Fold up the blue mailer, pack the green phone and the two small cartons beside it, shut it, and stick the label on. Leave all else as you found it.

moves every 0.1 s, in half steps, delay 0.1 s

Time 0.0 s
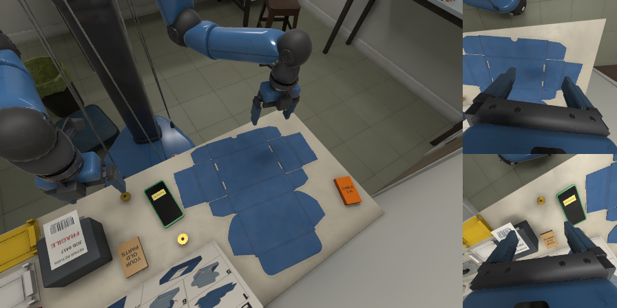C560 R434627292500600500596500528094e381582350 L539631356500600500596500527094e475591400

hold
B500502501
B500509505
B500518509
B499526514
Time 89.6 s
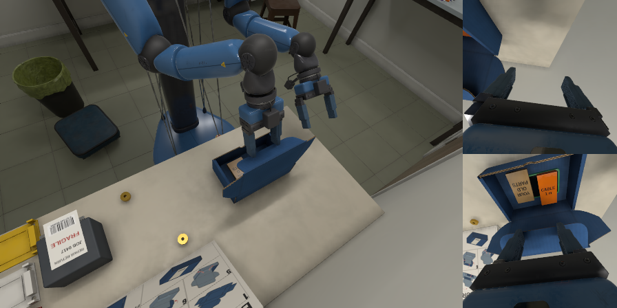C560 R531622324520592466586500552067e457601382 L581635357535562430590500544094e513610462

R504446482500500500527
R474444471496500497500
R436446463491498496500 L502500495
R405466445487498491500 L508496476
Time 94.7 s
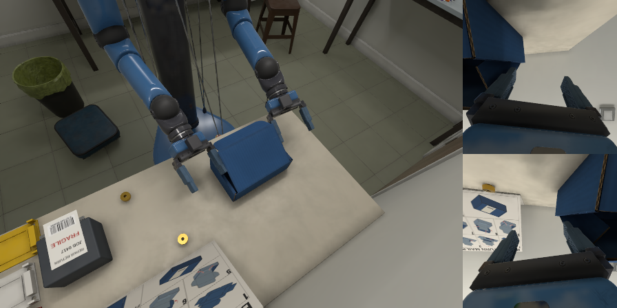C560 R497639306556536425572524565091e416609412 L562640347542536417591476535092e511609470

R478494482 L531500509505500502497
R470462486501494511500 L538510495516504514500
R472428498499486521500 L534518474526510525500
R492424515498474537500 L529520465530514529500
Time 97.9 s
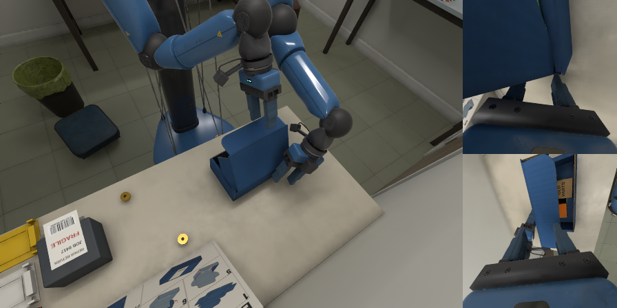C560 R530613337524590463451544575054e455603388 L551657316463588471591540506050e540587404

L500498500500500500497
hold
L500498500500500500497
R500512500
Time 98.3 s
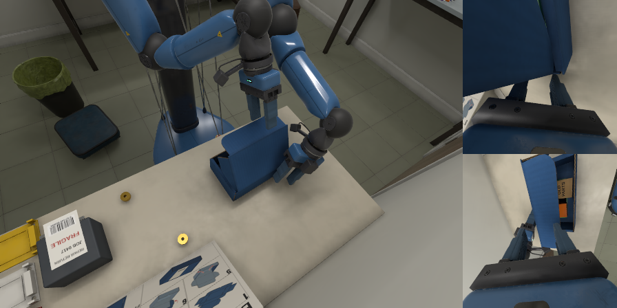C560 R530613337524590463451544575054e455603388 L552657316463588471591540506044e540587404

R501530497500498500500
R499542503
R493544513501500502500
R490550516504500503500
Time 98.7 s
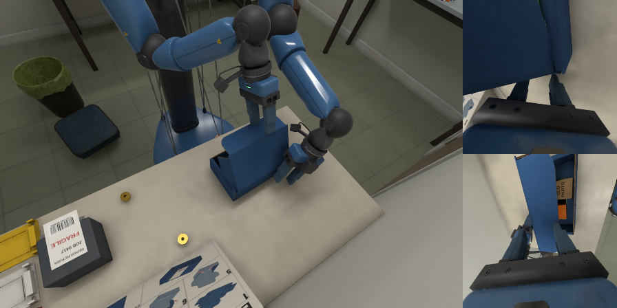C560 R530618337524590464450544575054e452604389 L552657316463588471591540506041e540587404

R491554513506500504500
R495556507506500504500
R501566497507500505500
R508568485 L497508504
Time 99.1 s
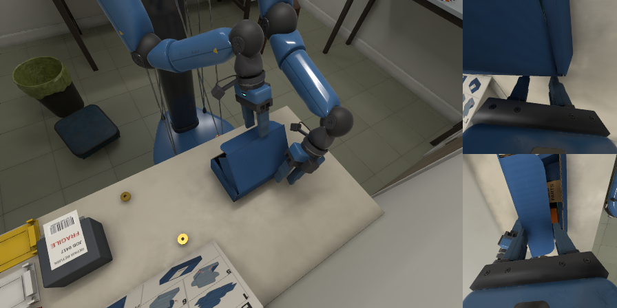C560 R528627341523591465450542576053e448605391 L552656316464588470592539507040e541586403

R514568475508500507500
R515570472511500508500
R504500496500500500500 L502504499501500502500
hold
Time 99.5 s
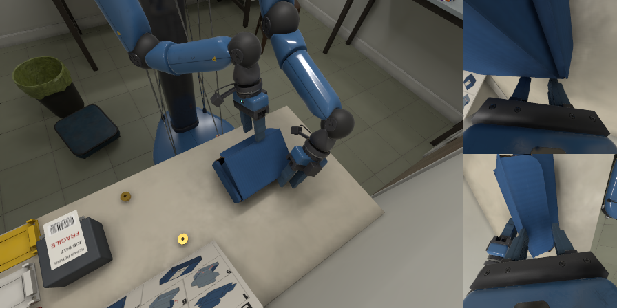C560 R527634341522592469449538577049e446606392 L554657313467589467592537509036e541585402

R507500496501500502497
hold
hold
hold
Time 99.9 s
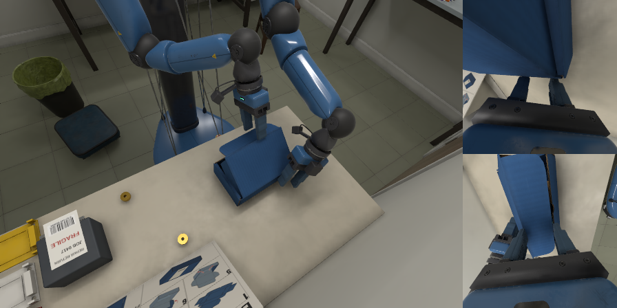C560 R527631342523591466449541576053e446606392 L554656313467588467592538509040e541585403

R498484501500500500516
R495462507499500498500
R497448504496500496500
R504442494489500492500
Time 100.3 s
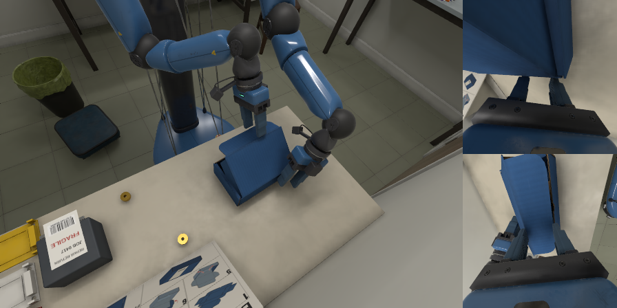C560 R527627342523591466449541576051e446606393 L554656313466588468592539509041e541585403

R509442487487502491500
R512446480485502492500 L500504500
R519462470487500491500 L501520497
R524478463489500492500 L503536496
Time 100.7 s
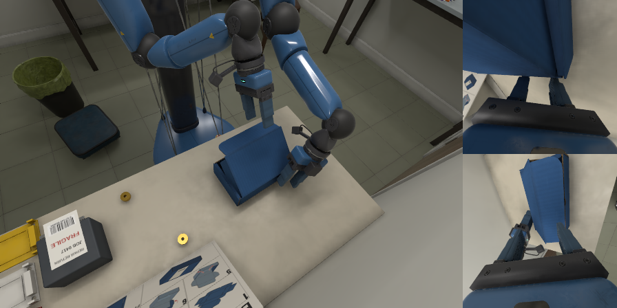C560 R528615340528586457453551572066e449605392 L554657313466588468592539508041e541585402

R515490472494500496500 L502532499
L503510496
hold
hold
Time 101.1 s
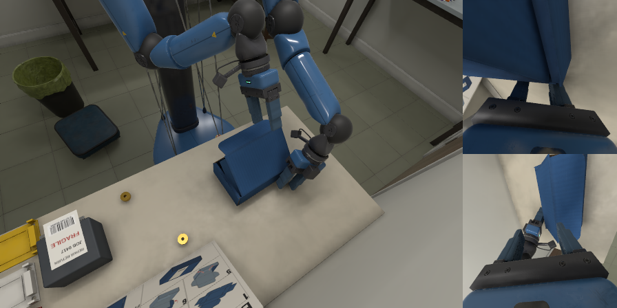C560 R531612335531583453455556569066e451604391 L554661313466588468592539509040e543582400

hold
R504502498
R499512503
R493530513
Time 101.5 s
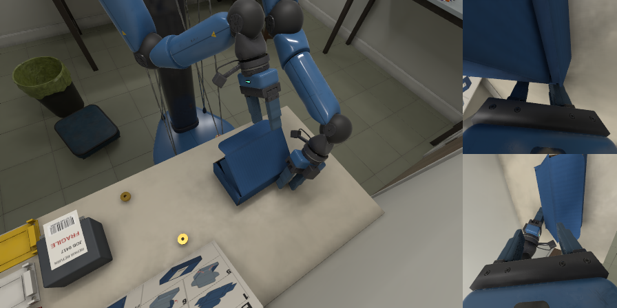C560 R531612335531582453455557569066e451604391 L554661313466588468592538509040e543582400

R489544519
R488548521
R495548512
R504548496
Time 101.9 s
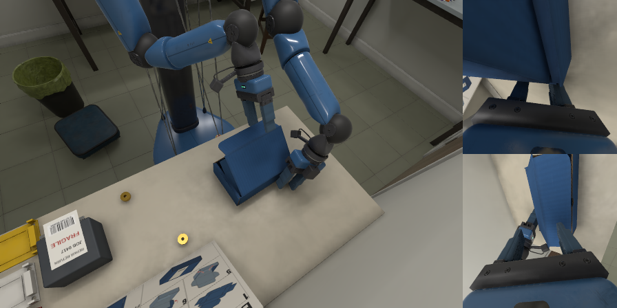C560 R529620339531582453455557569066e445607394 L554661313466588468592538509040e543582400

R509544487
R509534487
R507526487
R509522487
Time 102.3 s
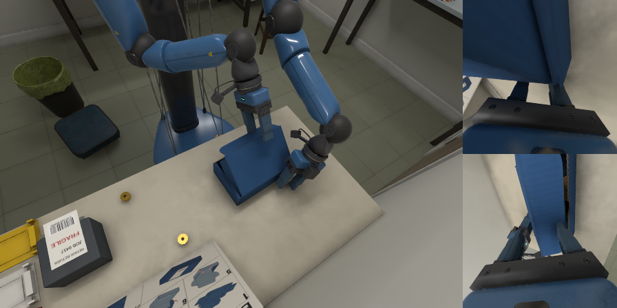C560 R530629337531583453455556569066e443607395 L554661313466588468592538509040e543582400

R512518483
R512514480
R510510484
R506506490
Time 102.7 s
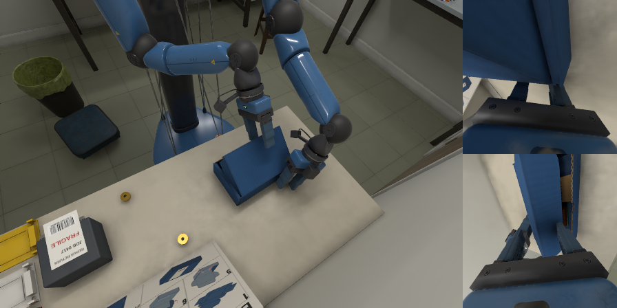C560 R532633334531583453455556569066e444607393 L554661313466588468592538509040e543582400

hold
hold
R503514496504500504488
R501528497511500508500
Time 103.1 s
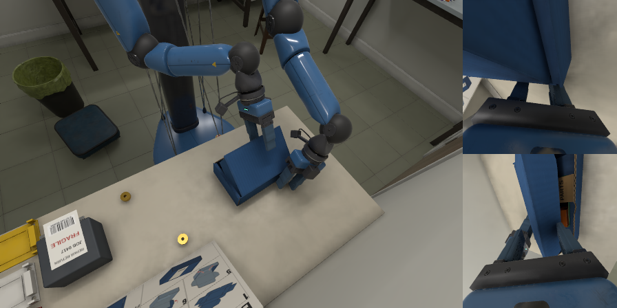C560 R533633334531583453454556569066e445607393 L554661313466588468592538509040e543582400

R500532500516500510500
R499530503519500511500
R499526503517500512500
R498526501517500512500
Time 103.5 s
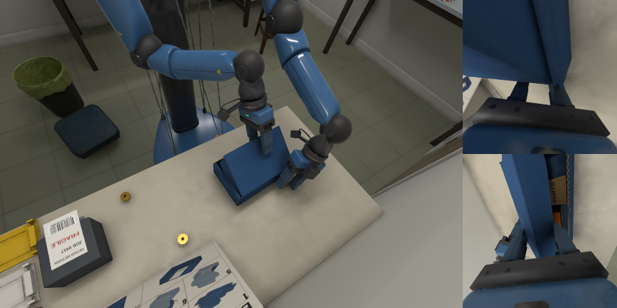C560 R533639334525589463451545575054e448605390 L554661313466588468592539509040e543582400

R498528501517500512497
R498526501516500510500
R500522500517500512500
R501518497520500512500
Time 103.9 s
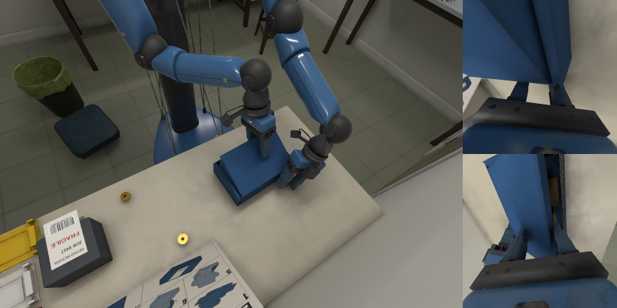C560 R532644335518595473448532579053e452603387 L554661313466588468592539509040e543582400

R501514497
hold
R501516497506500504500
hold
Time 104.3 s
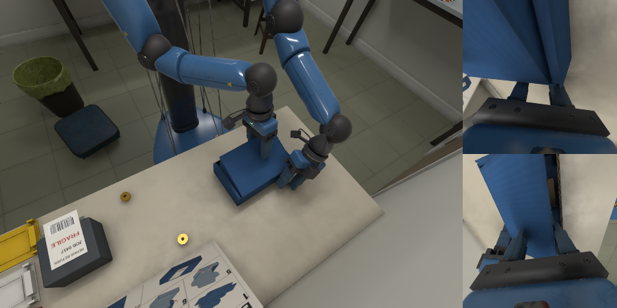C560 R532644335514597480446525581054e455602385 L555661313466588468592538509041e543582399

hold
R495518507507500505540
R487520518510500506500
R482518527513500507500
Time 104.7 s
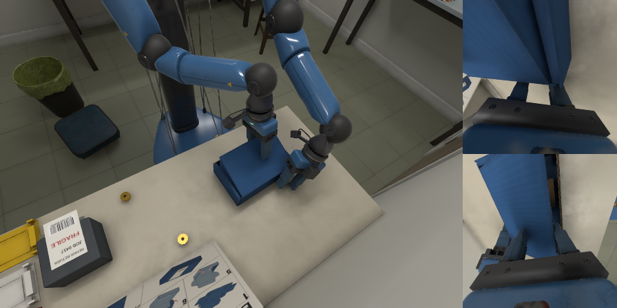C560 R532644336513597480446524581055e455602385 L555661313466588468592538509041e543582400

R480516528513500507500
R488510517
R494512510
R496518506504500503500
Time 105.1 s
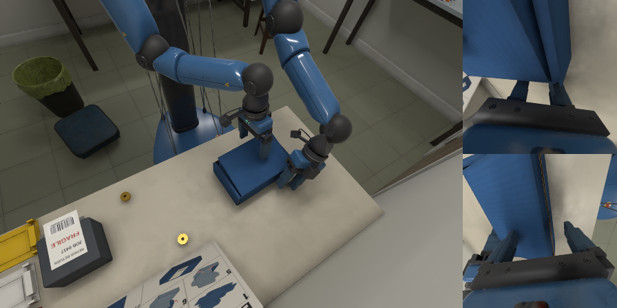C560 R528647340511598485445519582094e453603387 L555661313466588468592538509041e543582400

R496524506
R496528506501500502500
R496530506500500500500
R497522504500500500500
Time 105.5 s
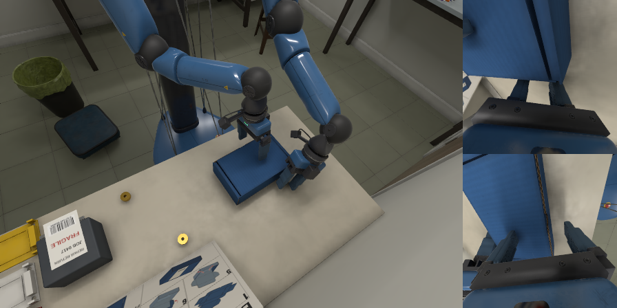C560 R528651341510598485445518582094e452603387 L555661313466588468592538509041e543582400

hold
hold
hold
R482474496507508501500
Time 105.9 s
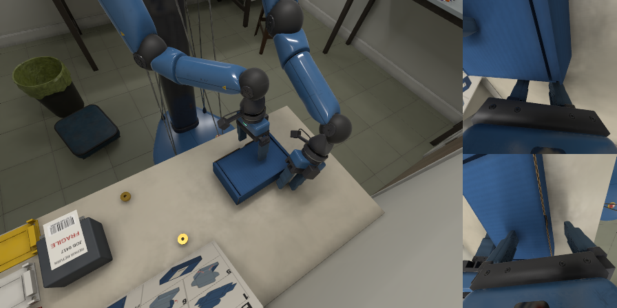C560 R528651341512598483446521581094e451604388 L554661313466588468592538508041e543582400

R461438484507520496500
R430440463507540487500
R398468448506556481500 L503504496
R385482441507564479500 L512498485
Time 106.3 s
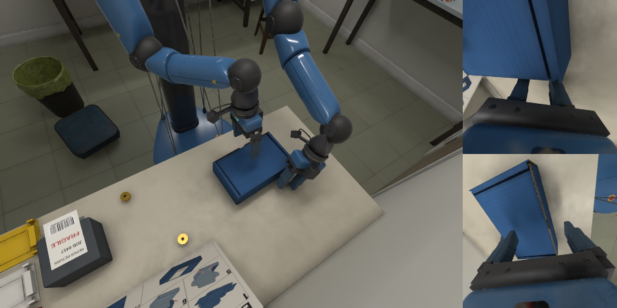C560 R519642337514598484461520590094e446605388 L555661313466588468592539509040e543582400

R388484442507564479460 L525488474
R405486449505556484460 L524466481
R423490458504546487460 L517446498
R428488464503542487500 L512438510
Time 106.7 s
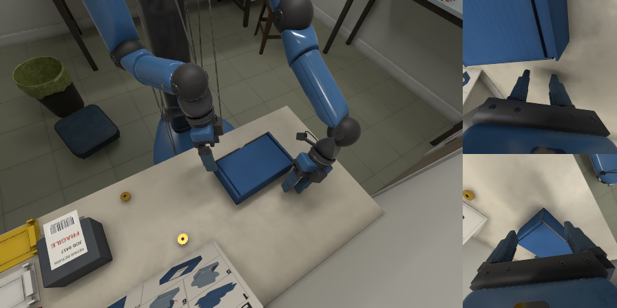C560 R496639325521596481508518598094e433609392 L558657309466588468592539508041e546577396

R415484460502548486500 L505432511497506495500
R396484449504558480460 L496432511497516490497
R386486443506564477472 L480446505497528481500
R385488444507566474500 L465466497495540471500
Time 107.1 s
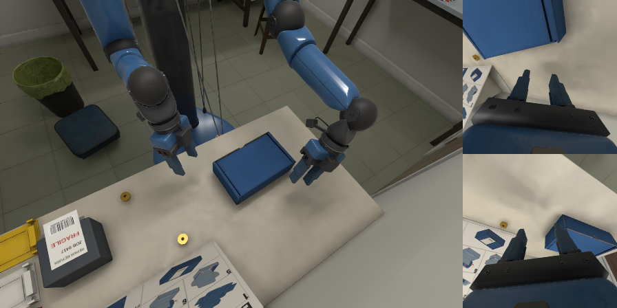C560 R477635315525594475546512588049e427609395 L560643311468589468594535503041e543583401

R387494449509568469500 L456478497493546468500
R389500457510570462500 L454480498492548466497
R391506465510572457500 L456478497490548467500
R392508467509572455500 L455478500492548466497
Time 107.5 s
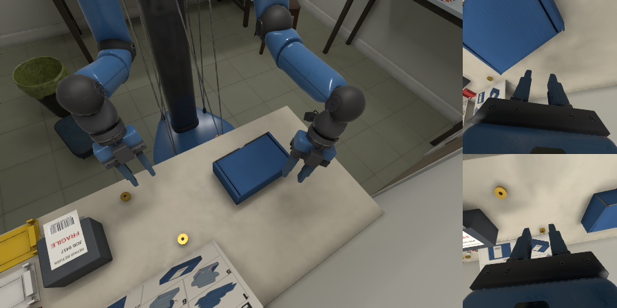C560 R452634304533589467584489553036e423610398 L551637311480594472595511470035e536587402

R392508467508572453500 L454478498492548466500
R389510466510574453500 L455478496492548466497
R389510466510572453500 L456478493492548466500
R391510465509572451500 L455480496493548468497
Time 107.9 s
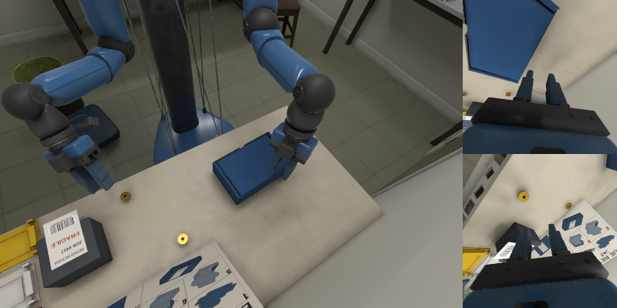C560 R428636297541578453589454501036e422610400 L541632310495595471577485438029e527591404

R404516465504564446500 L470484497495534478500
R423522467495554440500 L488492499497514490497
R445530471486542437500
R463534476478532437500 L500502500500500500497
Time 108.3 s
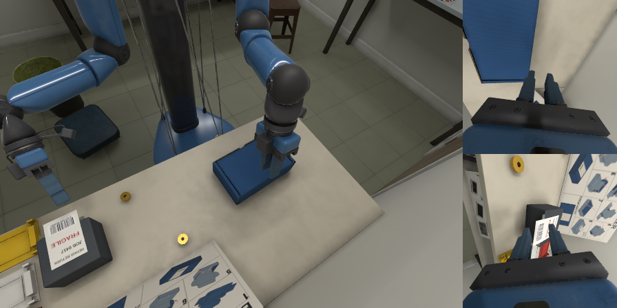C560 R406639289544562434553423463036e419610398 L535628310503594467555471422023e522592406

R480524483480522456500
R492510493 L500500500500500500497
hold
L501500502501500502497
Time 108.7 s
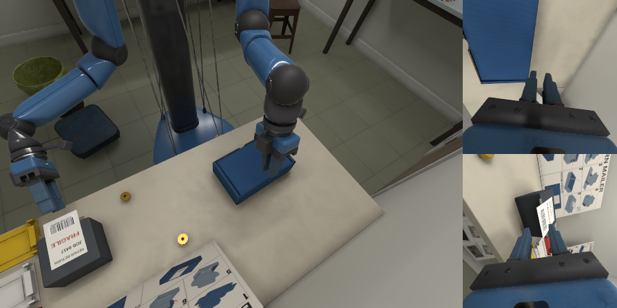C560 R401645286548538421519408467036e418610397 L535629310503594467555471422017e522592406

R501500502500500500500
L500498500500500500497
hold
L500500500500500500497
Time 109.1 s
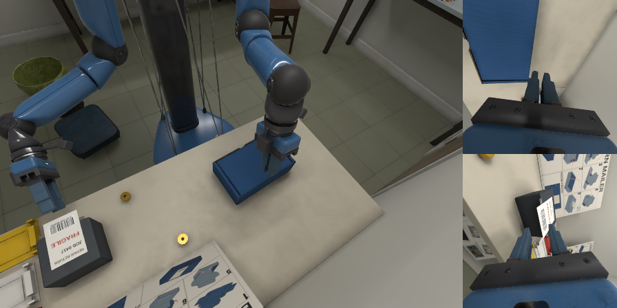C560 R401645286547538421519408467036e418610397 L535628310503595468555472422011e522592405

hold
R502498499 L500500500498500501497
R513498494
R526500485497498499500
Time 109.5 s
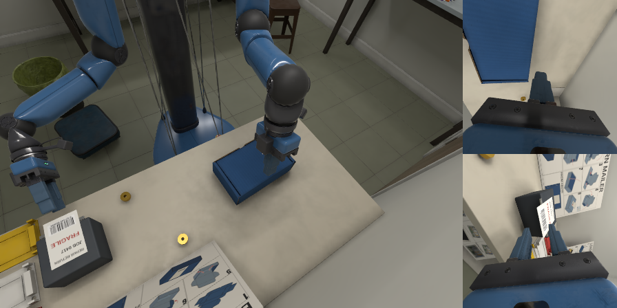C560 R401645286547538421519408467036e418610397 L535629310503594467555471422000e522592406

R529506478
R521510474
R512508483
hold
